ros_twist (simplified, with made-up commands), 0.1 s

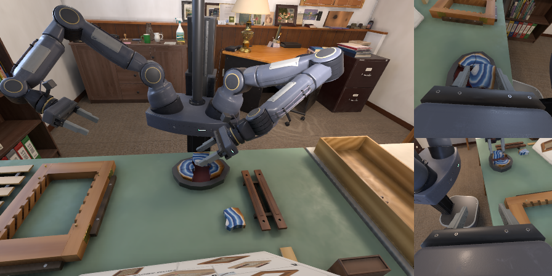R 395 -317 919, -13 82 -55, 99 16 1, 72. L 427 94 864, 22 -79 -57, -96 -27 0, 59. Base. Camera 930 161 1308, -81 -8 -59, -13 99 4

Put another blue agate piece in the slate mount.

right_twist: {linear: {x: 0.000, y: 0.000, z: 0.000}, angular: {x: 0.00, y: 0.00, z: 0.00}}
right_gripper: {position: 0.072}
left_twist: {linear: {x: 0.003, y: -0.001, z: -0.008}, angular: {x: 0.00, y: 0.00, z: 0.00}}
left_gripper: {position: 0.049}
cmd_vel: {linear: {x: 0.000, y: 0.000}, angular: {z: 0.00}}
